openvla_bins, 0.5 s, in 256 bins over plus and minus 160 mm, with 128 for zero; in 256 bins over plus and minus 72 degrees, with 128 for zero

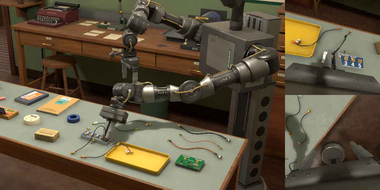R -64 -76 1923, -2 92 40, -45 -36 82, 110. L -154 171 1636, -34 90 -27, -89 -21 41, 7. Camera 849, 2 -92 -40

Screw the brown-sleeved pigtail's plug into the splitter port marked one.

128 128 128 128 128 128 255 128 128 127 127 195 157 1
